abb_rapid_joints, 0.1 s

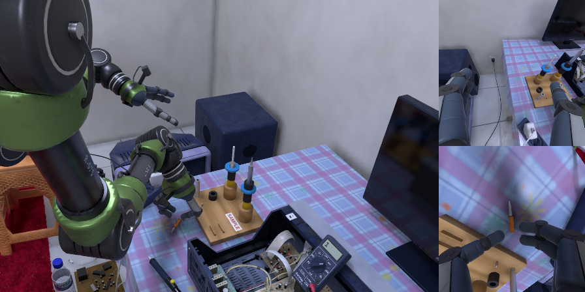R joints -42 10 76 -36 -96 -76, 442 23 33, -3 5 -100, -46 89 6, 21, tips 0 -20 129, 12 19 130, -12 19 130. L joints 24 -2 108 70 -102 32, 559 217 250, 76 -41 -50, -48 -88 0, 126, tips 0 75 146, 12 -74 147, -12 -74 146. Torso joints 504. Base. Camera 14 -601 800, 55 61 -57, 76 -65 5
T_ROB_R: MoveAbsJ [-42.2,10.0,76.4,-35.9,-95.7,-75.9], vmax, fine, tool0;
T_ROB_R: g_MoveTo 21.3;
T_ROB_R: Set_thumb [0.0,-19.7,129.1];
T_ROB_R: Set_index [11.5,18.7,130.3];
T_ROB_R: Set_middle [-11.5,18.7,130.4];
T_ROB_L: MoveAbsJ [24.3,-2.0,107.6,69.9,-101.8,32.0], vmax, fine, tool0;
T_ROB_L: g_MoveTo 126.1;
T_ROB_L: Set_thumb [0.0,75.2,145.5];
T_ROB_L: Set_index [11.5,-73.6,146.6];
T_ROB_L: Set_middle [-11.5,-73.7,146.5];
Set_torso [504.0];
Set_base [0.0,0.0,0.0];

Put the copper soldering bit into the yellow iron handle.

T_ROB_R: MoveAbsJ [-42.1,10.3,74.1,-35.8,-94.1,-74.8], vmax, fine, tool0;
T_ROB_R: g_MoveTo 18.5;
T_ROB_R: Set_thumb [0.0,-17.5,127.9];
T_ROB_R: Set_index [11.5,17.7,129.7];
T_ROB_R: Set_middle [-11.5,17.3,130.0];
T_ROB_L: Set_thumb [0.0,75.2,145.6];
T_ROB_L: Set_index [11.5,-74.0,146.5];
T_ROB_L: Set_middle [-11.5,-74.0,146.3];
Set_base [0.1,0.1,0.0];
